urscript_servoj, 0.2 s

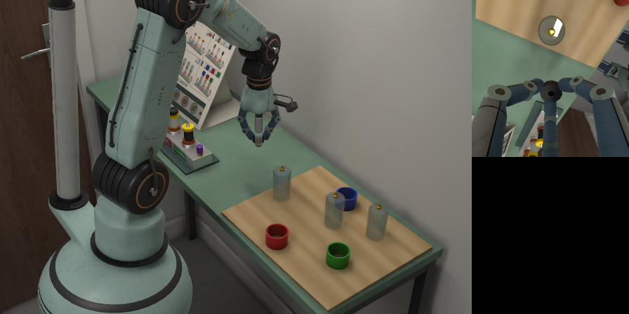R joints -16 8 119 -4 47 -156, 372 101 1018, -1 -1 -100, -99 11 1, 23, tips 0 -18 146, 18 10 146, -17 10 146. Torso joints 283. Base. Camera -465 -1045 1991, 45 67 -59, 83 -56 -1
servoj([-0.2717, 0.1383, 2.0695, -0.0629, 0.8196, -2.7210])
rq_move(214)
set_thumb([0.000, -0.018, 0.146])
set_index([0.018, 0.010, 0.146])
set_middle([-0.017, 0.010, 0.146])
set_torso([0.283])
set_base([0.000, 0.000, 0.0000])

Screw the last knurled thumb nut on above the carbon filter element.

servoj([-0.4062, 0.1473, 2.0676, -0.0699, 0.8159, -2.8093])
rq_move(241)
set_thumb([0.000, -0.006, 0.141])
set_index([0.003, 0.003, 0.139])
set_middle([-0.002, 0.001, 0.138])
